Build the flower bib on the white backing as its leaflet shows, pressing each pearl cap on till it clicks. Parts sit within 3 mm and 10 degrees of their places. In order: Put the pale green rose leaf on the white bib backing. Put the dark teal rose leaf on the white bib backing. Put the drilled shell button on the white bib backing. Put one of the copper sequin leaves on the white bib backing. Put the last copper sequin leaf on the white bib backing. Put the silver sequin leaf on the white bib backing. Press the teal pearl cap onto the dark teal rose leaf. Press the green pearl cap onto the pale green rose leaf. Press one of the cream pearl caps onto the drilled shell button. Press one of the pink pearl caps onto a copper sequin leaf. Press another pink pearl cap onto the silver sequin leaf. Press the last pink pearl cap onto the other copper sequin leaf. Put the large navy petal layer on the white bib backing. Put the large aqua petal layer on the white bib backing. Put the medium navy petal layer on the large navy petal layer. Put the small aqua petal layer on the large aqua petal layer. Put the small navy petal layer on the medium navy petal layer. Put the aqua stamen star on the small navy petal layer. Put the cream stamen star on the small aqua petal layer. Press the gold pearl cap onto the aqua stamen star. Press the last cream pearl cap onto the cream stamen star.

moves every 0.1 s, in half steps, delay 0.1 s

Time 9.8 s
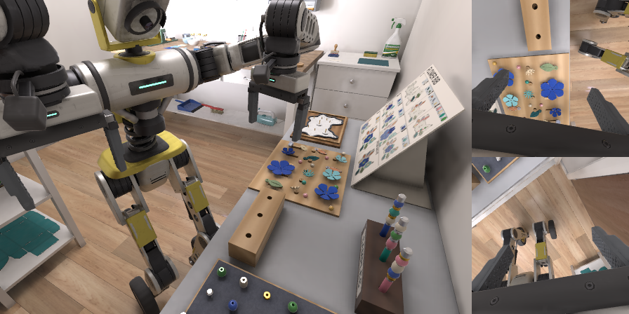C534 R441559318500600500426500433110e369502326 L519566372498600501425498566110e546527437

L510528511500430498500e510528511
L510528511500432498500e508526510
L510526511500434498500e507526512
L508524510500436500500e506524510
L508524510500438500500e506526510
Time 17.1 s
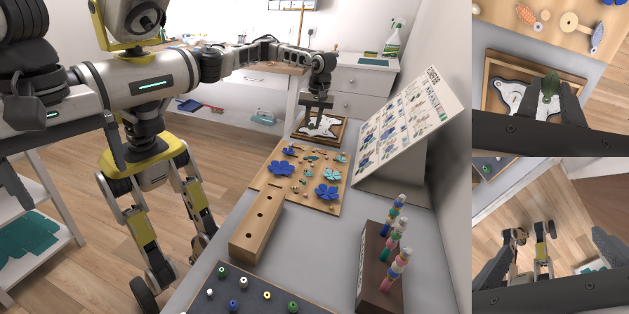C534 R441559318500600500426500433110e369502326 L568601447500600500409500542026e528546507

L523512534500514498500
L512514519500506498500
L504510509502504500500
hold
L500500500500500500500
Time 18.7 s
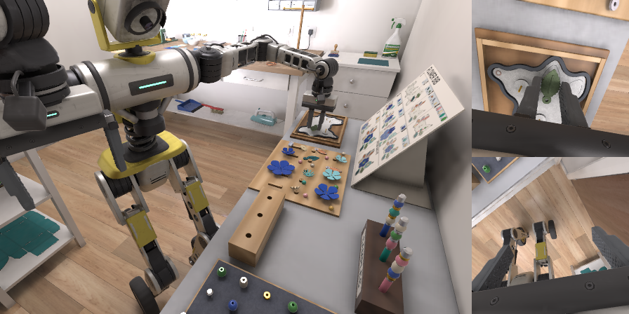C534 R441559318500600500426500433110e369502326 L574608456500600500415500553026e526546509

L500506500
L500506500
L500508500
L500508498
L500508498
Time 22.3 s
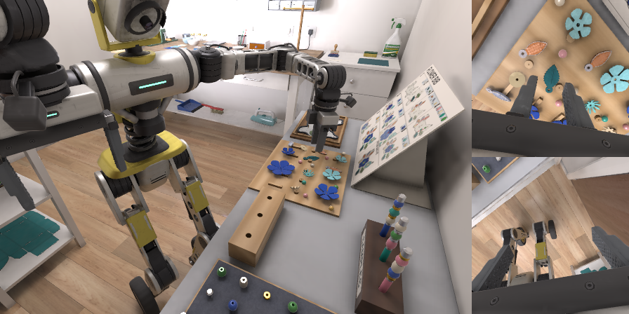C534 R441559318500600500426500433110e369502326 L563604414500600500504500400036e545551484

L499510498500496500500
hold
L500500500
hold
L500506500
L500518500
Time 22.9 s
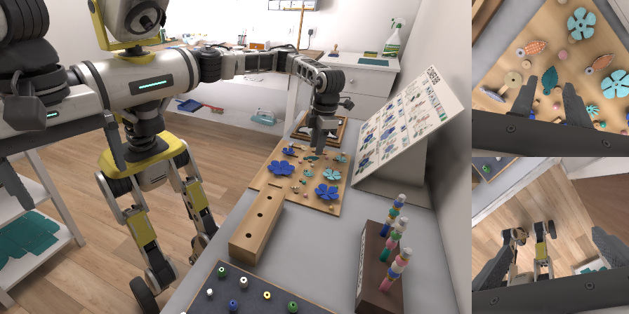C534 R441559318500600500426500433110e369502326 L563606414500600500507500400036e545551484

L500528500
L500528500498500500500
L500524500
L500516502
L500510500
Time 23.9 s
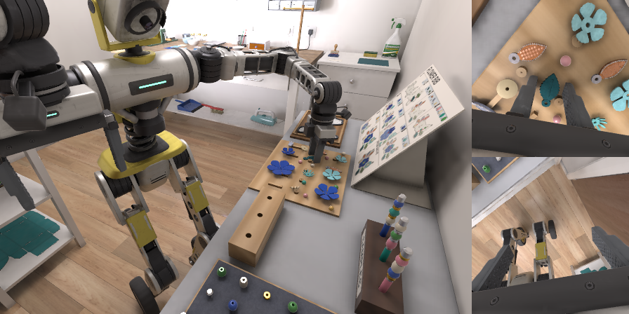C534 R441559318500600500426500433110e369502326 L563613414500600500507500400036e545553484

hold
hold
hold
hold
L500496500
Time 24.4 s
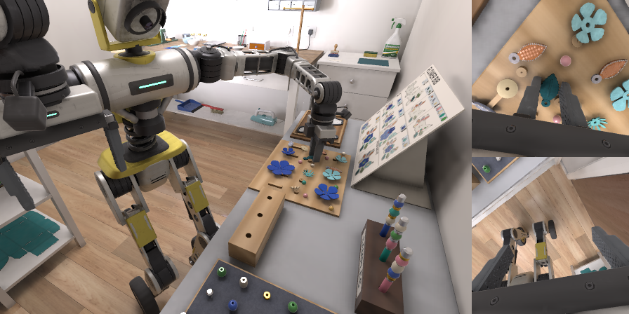C534 R441559318500600500426500433110e369502326 L563613414500600500507499400027e545553484

L500490500500500500490
L500480500
L500472500
L500474500
L500478500
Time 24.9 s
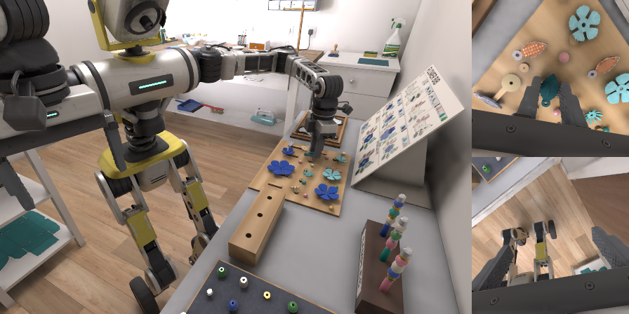C534 R441559318500600500426500433110e369502326 L563609414500600499507499400026e545552484

L500488500
hold
hold
L501484506500514500500
L501470515500532500500
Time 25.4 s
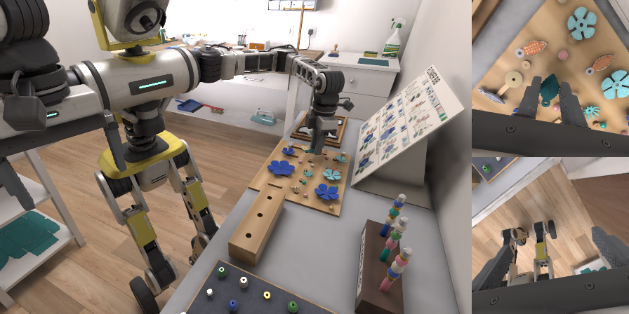C534 R441559318500600500426500433110e369502326 L563606414500600500506500400026e545552484

L501472529500548500500
L502482542500558500500
L504492546500564500500
L504496544502566500500
L502498542502566500500
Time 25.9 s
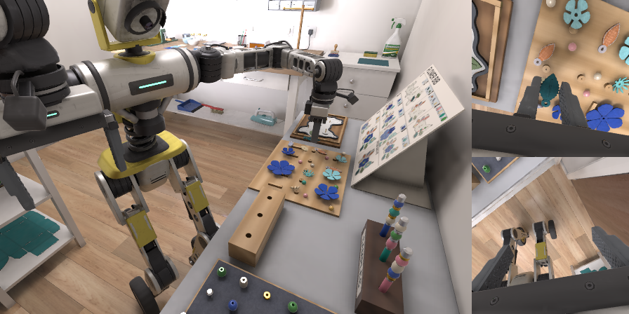C534 R441559318500600500426500433110e369502326 L563601424500600500456500410026e541550491

L503500540500564500500
L503502538500564500500
L501500537500566500500
L501500537500566500500
L503500538500566500500
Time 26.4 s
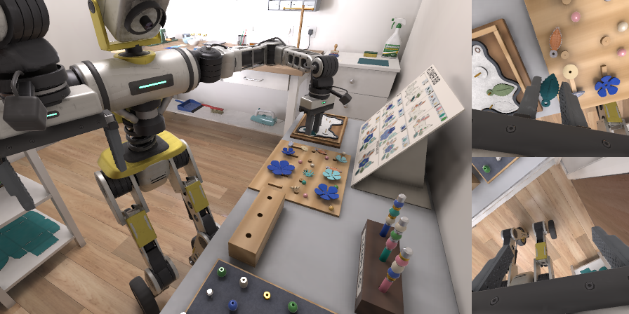C534 R441559318500600500426500433110e369502326 L564600434500600500412500453026e535548500

L503500538500566500500
L503500538500564500500
L503500538500564500500e478498524
L503500538500566500500e478500524
L503500540500566500500e476500523
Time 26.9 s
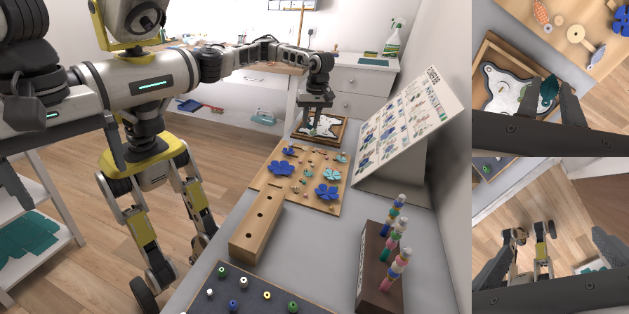C534 R441559318500600500426500433110e369502326 L565601445500600500401500513026e529547507

L502500542500566500500e474498523
L502502544500564500500
L504502544500560500500
L504502542500552500500
L503504538502542500500
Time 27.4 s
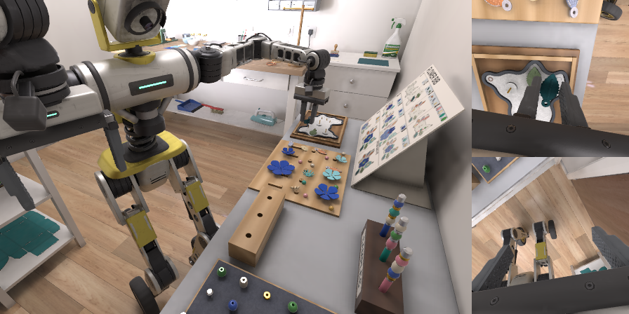C534 R441559318500600500426500433110e369502326 L566601457500600500425500566026e521546513

L502510527502528500500
L502514519500514500500
L500508508500506500500
L500502502
hold
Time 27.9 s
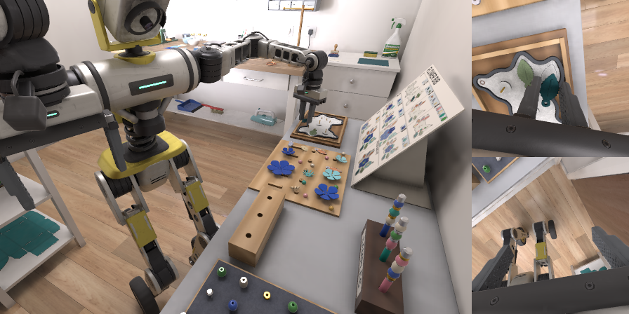C534 R441559318500600500426500433110e369502326 L566603462500600500439500579026e518545515

hold
L500502500
L500508500
L500512500
L500512500
L500510500
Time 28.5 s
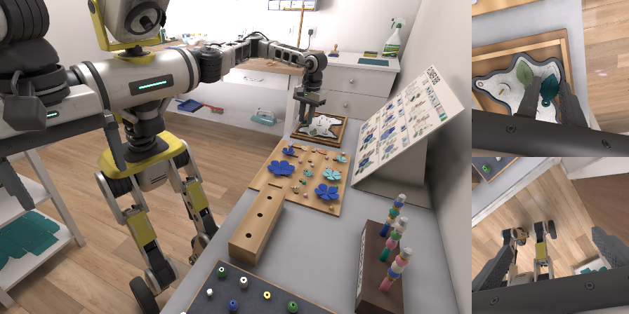C534 R441559318500600500426500433110e369502326 L566605462500600500439500579026e518545515

L500510500
L500512500
L500512500
L500510500
L500510498
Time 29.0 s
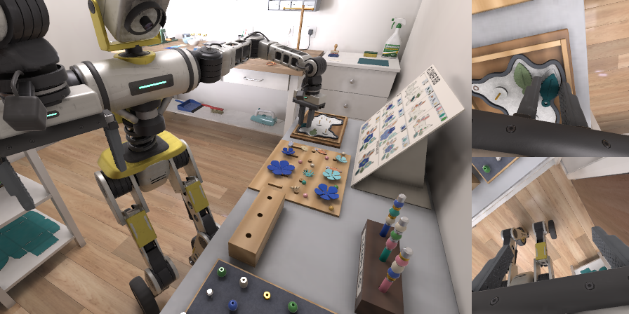C534 R441559318500600500426500433110e369502326 L566608462500600500439499579026e518545515

L500508498
L502506500
L502506500
L500508500
L500506500
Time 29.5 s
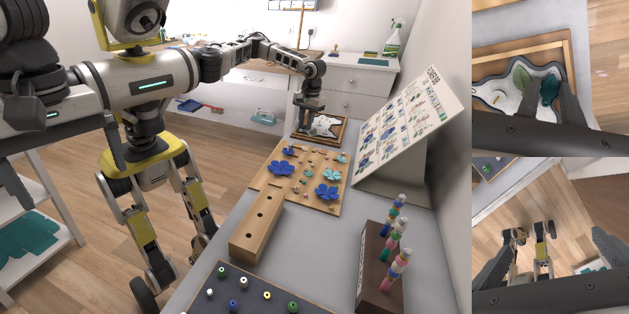C534 R441559318500600500426500433110e369502326 L567610462500600500439499579026e519545515

L500506500
hold
hold
hold
L500494500
L500486500e497510503
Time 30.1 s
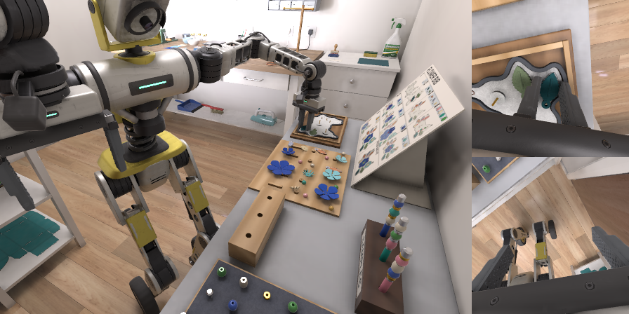C534 R441559318500600500426500433110e369502326 L567611462500600500439500579026e519544515

L500484500e495510505
L500486500e498500501
L500492500
hold
hold
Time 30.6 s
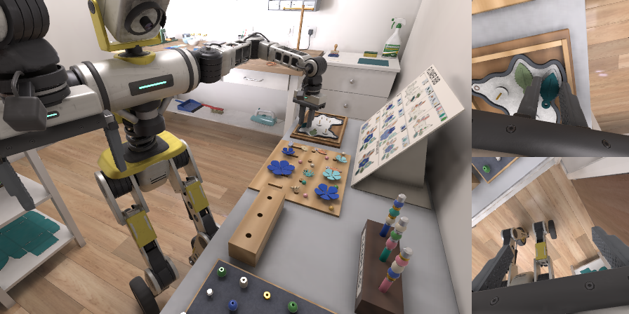C534 R441559318500600500426500433110e369502326 L566607462500600500439499579026e518545515

L500500500492502506500
L500502500487502513500
L500504500488502516500
L500502500491502512500
hold
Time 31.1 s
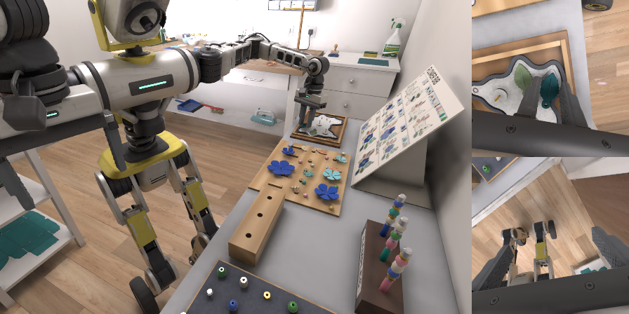C534 R441559318500600500426500433110e369502326 L566608462492599493440500580026e519546515

L500500500498500501500
hold
hold
hold
L500504502
L500506502
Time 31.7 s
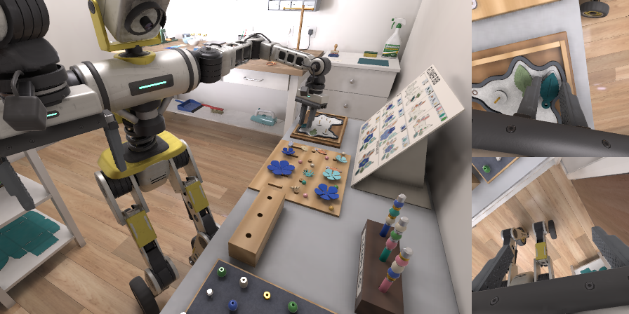C534 R441559318500600500426500433110e369502326 L566608462489599491440501580026e519546515

L500506500
L500504500
L500506500
L500508500
L500508500
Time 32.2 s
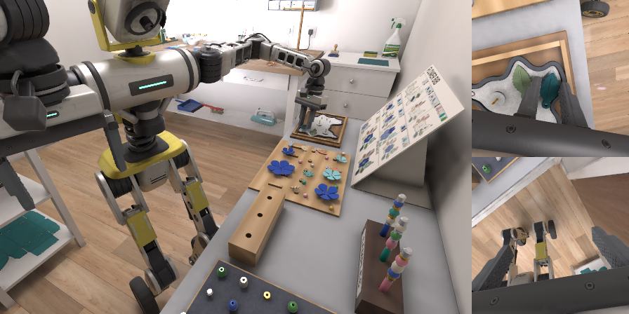C534 R441559318500600500426500433110e369502326 L566609462489599491440501580026e519546515

L500508500
hold
hold
hold
L500494500
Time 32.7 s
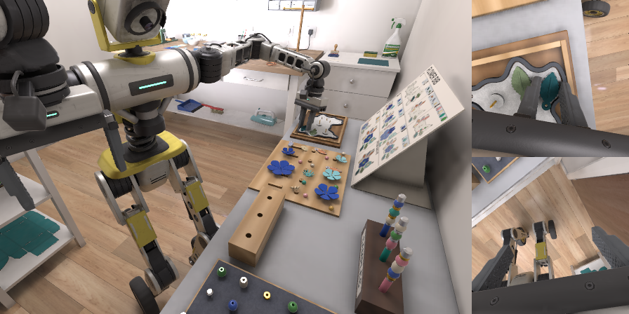C534 R441559318500600500426500433110e369502326 L566611462489599491440501580026e519546515

L500486500
L500482500
L500484500
hold
L500498500
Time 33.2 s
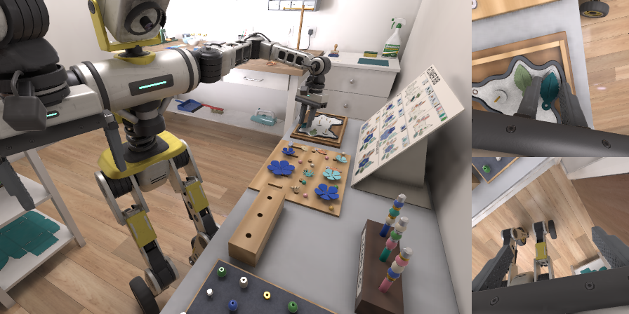C534 R441559318500600500426500433110e369502326 L566607462489599491440501580026e518545515

hold
hold
L500500500496500507500
L500502500490502514500
L499502498488502518500
L499500498488500518500
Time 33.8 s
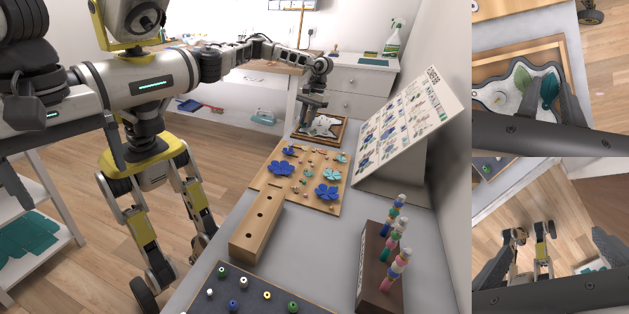C534 R441559318500600500426500433110e369502326 L566608462482597486441500580026e519546514

L500500500491500512500
L500500500494500509500
L500500500
hold
hold
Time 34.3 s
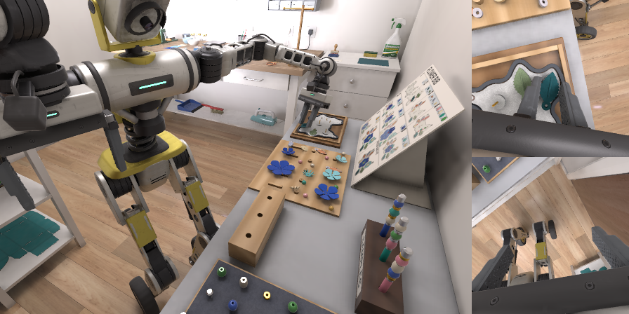C534 R441559318500600500426500433110e369502326 L566607462473594480441500580026e521546513

L500502502
L501506502
L501506502
L500504500
L500506500
L500508500
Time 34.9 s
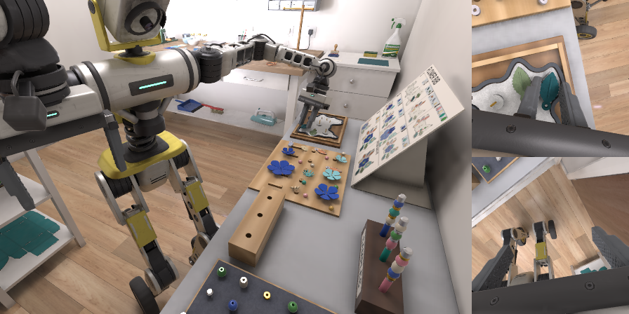C534 R441559318500600500426500433110e369502326 L566609462473594480441500580026e522546513

L500508500
L500508500
hold
hold
L500500500
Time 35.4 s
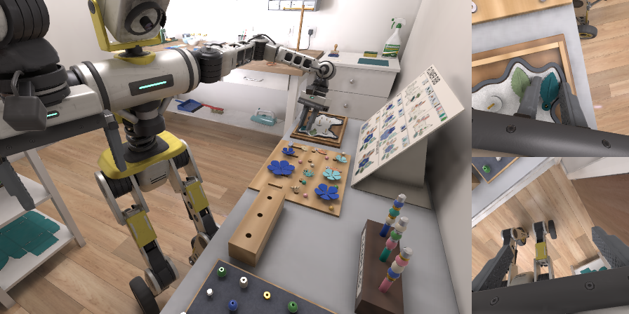C534 R441559318500600500426500433110e369502326 L566610462473594480441500580026e522546513

hold
hold
L500500500500500500510
L500500500500500500506
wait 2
L500490500500502500500
L500470500500504500500
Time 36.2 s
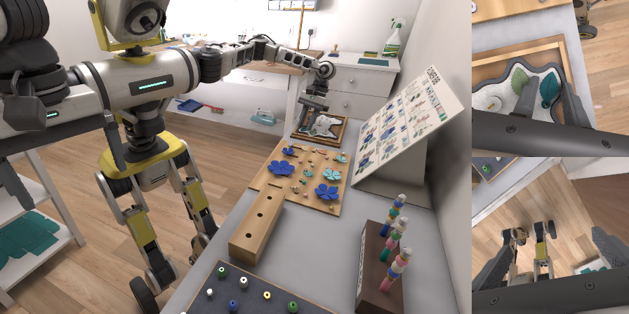C534 R441559318500600500426500433110e369502326 L566610462473594480441500580032e522546513

L497456485500516498504
L492456457503536495500
L488468436504552493500
L488484429503558495500
L488496429503560497500
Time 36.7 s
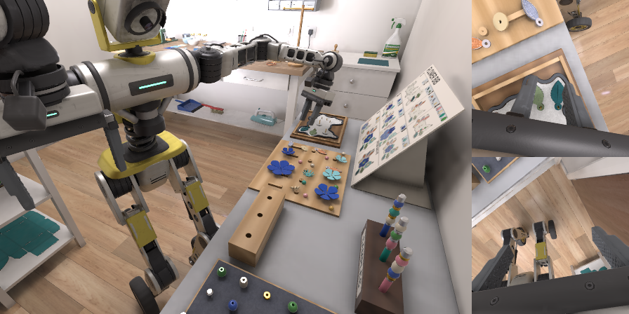C534 R441559318500600500426500433110e369502326 L565601454473596489462500593036e526547509

L488500429504560499500
L487500431504558501500
L487502431503556503500
L486508437501550504500e539504439
L486516445501540504500e531502446
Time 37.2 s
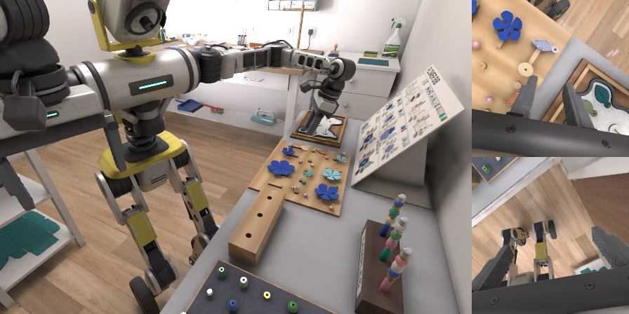C534 R441559318500600500426500433110e369502326 L561600435472596508518497598036e540550493

L486522462501528502500e519506463
L489526485501516502500e508506483
L492520498
L498510501
hold
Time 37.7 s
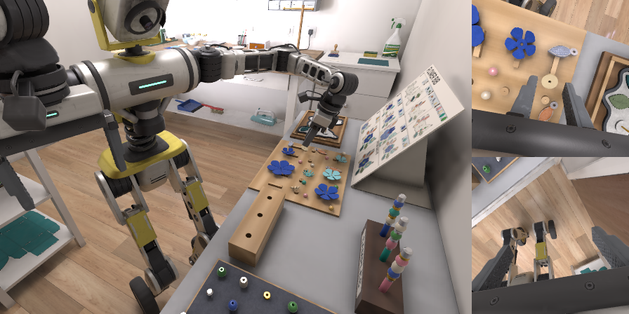C534 R441559318500600500426500433110e369502326 L558606427472595516541497591036e545551484

hold
hold
L504498499499500504500
L509498498498500508500
L509500496501500506500
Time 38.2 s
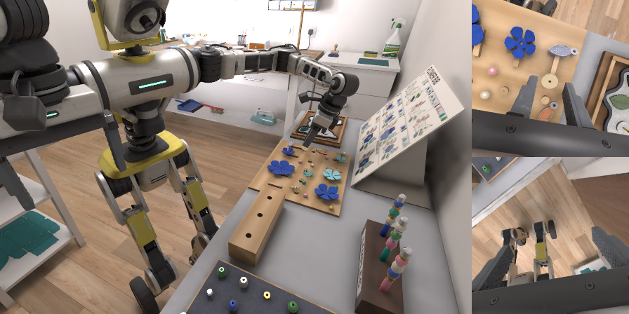C534 R441559318500600500426500433110e369502326 L559606427470594515541498591036e545551484

L507500497501500504500
L504498499
hold
L500500500
hold
L500502500
L498512501
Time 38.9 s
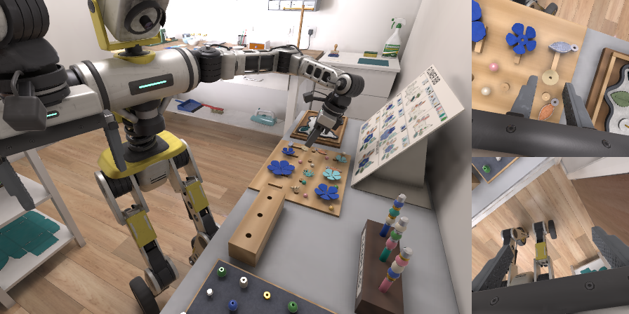C534 R441559318500600500426500433110e369502326 L560606426468593516541499591036e546551482

L493522504
L490524506
L493522504
L496516501
L496510501
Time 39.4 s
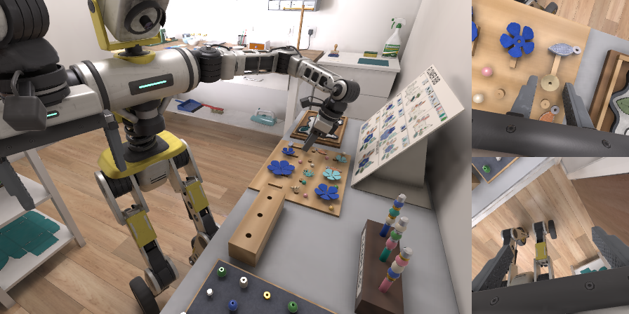C534 R441559318500600500426500433110e369502326 L559611427468593516541499591036e545552483

hold
L500502500
L500502500500500500484
L500500500
hold
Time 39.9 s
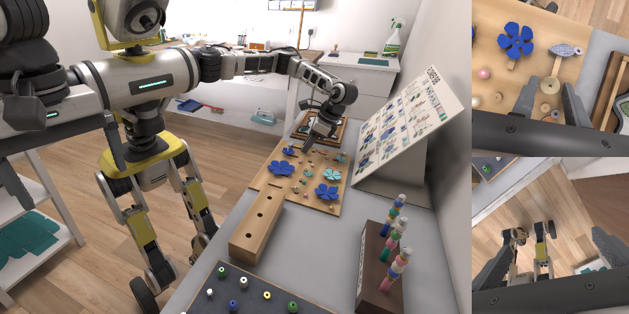C534 R441559318500600500426500433110e369502326 L558612427468593516541499591024e545553483

hold
L500500500500500500493
L500496498
L502490499
L504480499
L504474499
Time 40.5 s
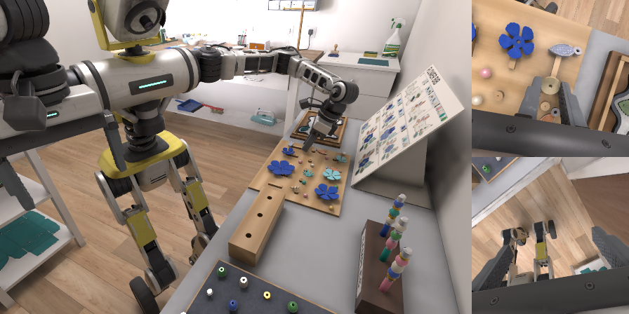C534 R441559318500600500426500433110e369502326 L558611427468593516541499591025e545552483

L502474499
L500478500
L500488500
hold
hold
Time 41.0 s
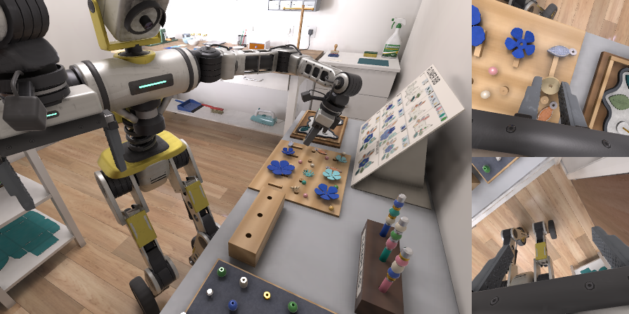C534 R441559318500600500426500433110e369502326 L559605427468593516541499591025e545551483

L505484514499498498500
L513468532499496496500
L523474559497494493500
L534488582498492489500
L539496596497492487500
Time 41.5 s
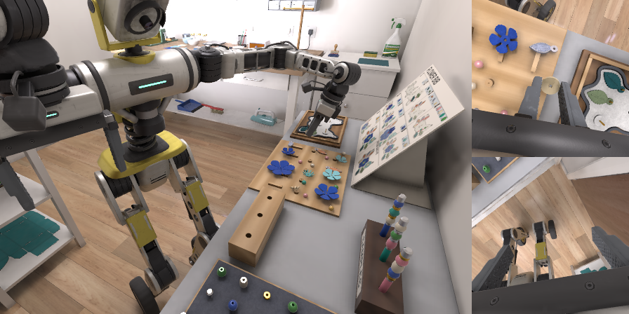C534 R441559318500600500426500433110e369502326 L563601436471595513537498593025e542550489

L539500596495492486500
L539502596495490485500
L541502596495488485500
L539502596495488486500e458500546
L540502594495490486500
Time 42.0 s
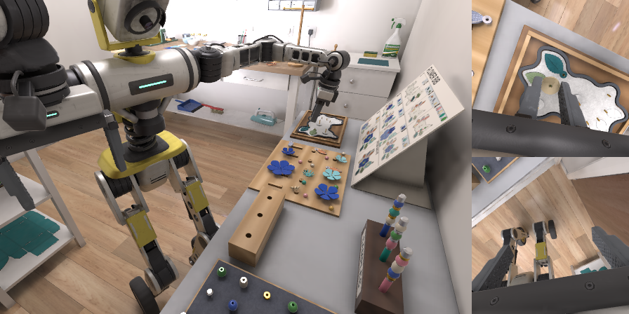C534 R441559318500600500426500433110e369502326 L574601463483598506528498596025e530547506

L538502591497490487500
L536506584496492489500
L527518568496494491500
L519530550497494493500
L510532527
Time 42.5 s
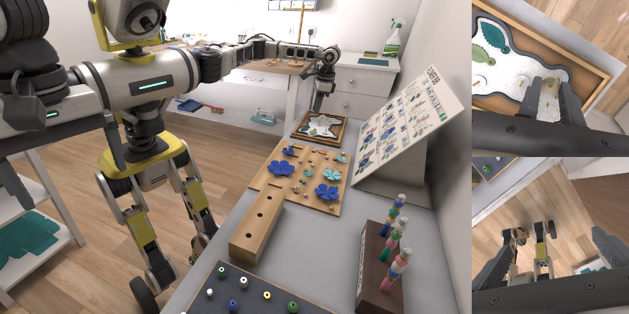C534 R441559318500600500426500433110e369502326 L583604485493600501520500598025e521546513

L502528509500498498500
L500516500500500498500
hold
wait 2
L500502500
L500504500
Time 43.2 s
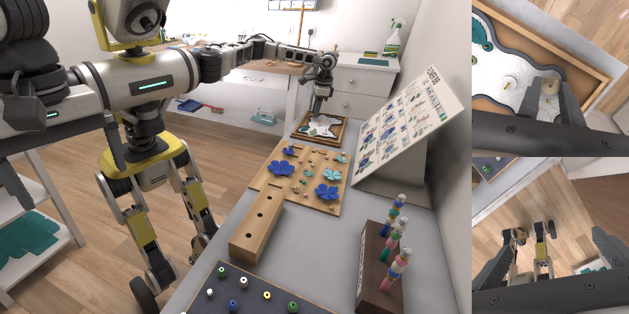C534 R441559318500600500426500433110e369502326 L584608487495600501519500598025e520546514

L500504500
L500504500
L500506500
L500510500
L500510500
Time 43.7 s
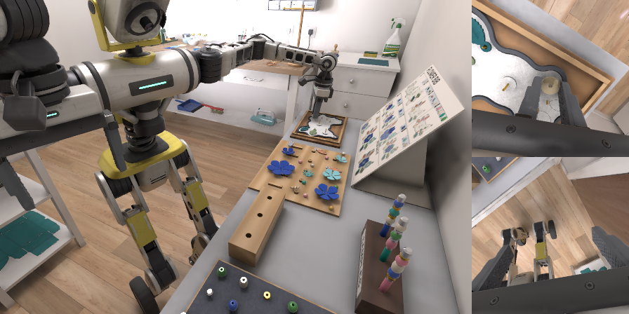C534 R441559318500600500426500433110e369502326 L584610488495600501519500598025e520546514

L500508500
hold
hold
hold
L500500500500500500510
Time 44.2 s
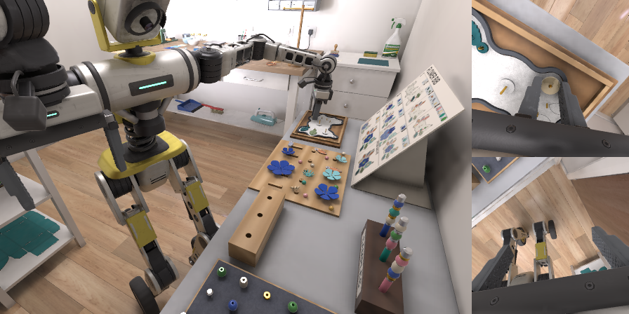C534 R441559318500600500426500433110e369502326 L584611488495600501519500598025e520546514

L500500500500500500505
hold
hold
L500488500500498500500
L500468500500494500500e497506503
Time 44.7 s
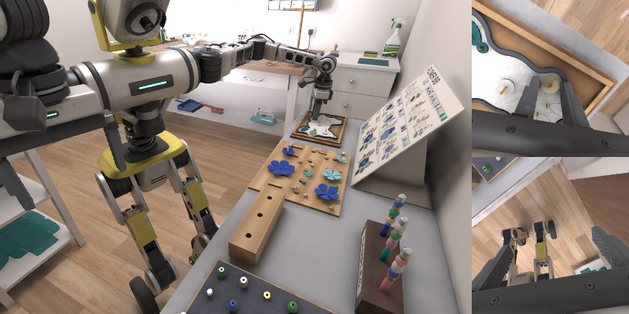C534 R441559318500600500426500433110e369502326 L584611488494600501519500598030e520546514

L497456485500478498500
L493456459502456499500
L491466442504442499500
L488482436502438499500
L488496438502436499500
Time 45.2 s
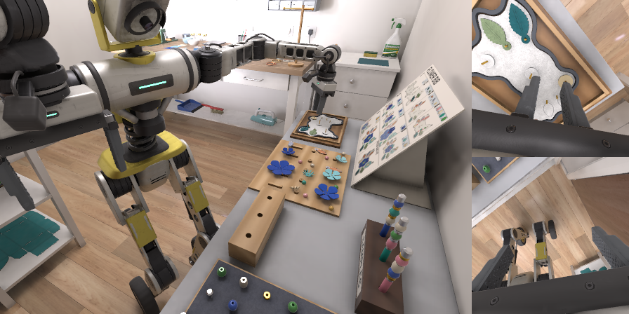C534 R441559318500600500426500433110e369502326 L582601478496600501484498599030e521547513

L490500438502434499500
L490500440502434499500
L489500442500434498500
L491500444500434498500
L490500446500436498500
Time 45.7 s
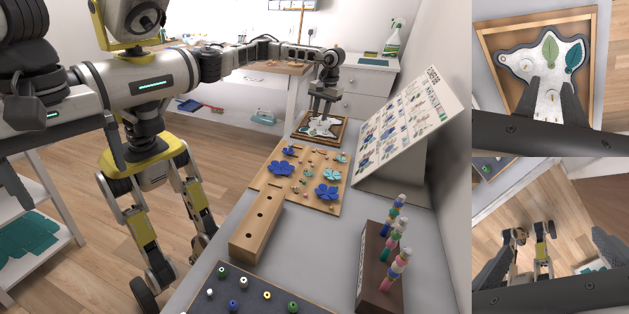C534 R441559318500600500426500433110e369502326 L579601461497600501429497570030e526547509

L490500446500436498500
L490500446500434500500
L491500444500434500500
L491500444500434498500
L491500442500434498500
